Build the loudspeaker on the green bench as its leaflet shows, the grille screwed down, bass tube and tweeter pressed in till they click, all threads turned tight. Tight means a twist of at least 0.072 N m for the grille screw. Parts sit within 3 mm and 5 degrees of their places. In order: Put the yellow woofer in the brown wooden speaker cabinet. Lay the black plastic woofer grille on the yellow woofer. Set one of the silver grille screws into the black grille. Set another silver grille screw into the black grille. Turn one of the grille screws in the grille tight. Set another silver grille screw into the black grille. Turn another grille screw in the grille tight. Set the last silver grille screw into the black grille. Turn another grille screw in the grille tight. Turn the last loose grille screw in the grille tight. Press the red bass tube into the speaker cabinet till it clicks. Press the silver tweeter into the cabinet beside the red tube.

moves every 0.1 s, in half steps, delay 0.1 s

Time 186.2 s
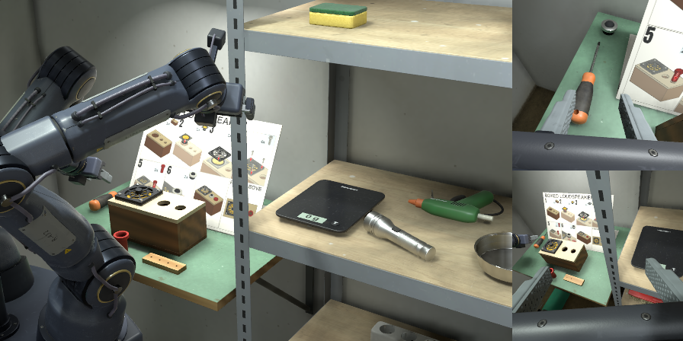C523 R481600557506550587599509488110e412591469 L390694701528558576594499466050e405602615

L486534524533514487500
L490532522531514486500
L490528517528512487500
L492520512520510490500
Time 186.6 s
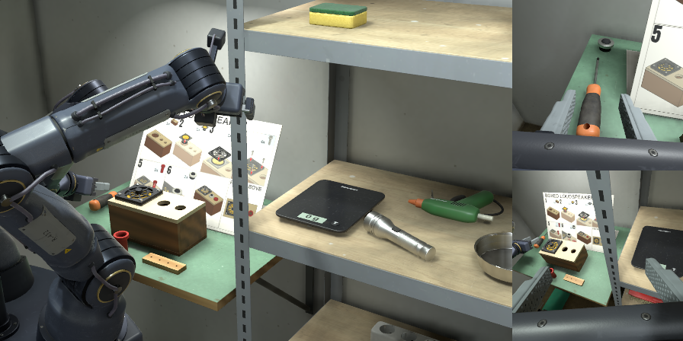C523 R481600557506550587599509488110e412591469 L387702706540537584590500457050e410623630

L495514506512506493500
L496504503
L497500501503500499500
hold
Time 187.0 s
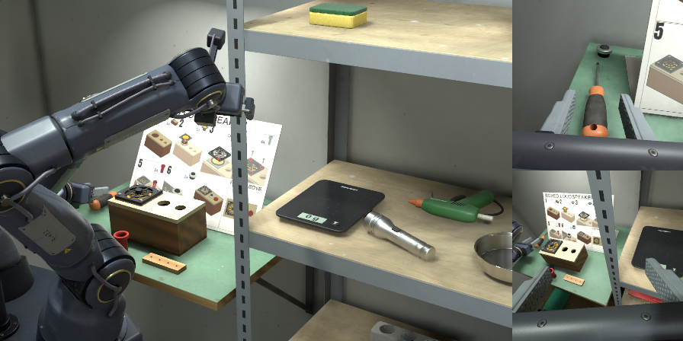C523 R481600557506550587599509488110e412591469 L387704707543531585589500454050e409628635

hold
L501504503
L505512509
L508522515
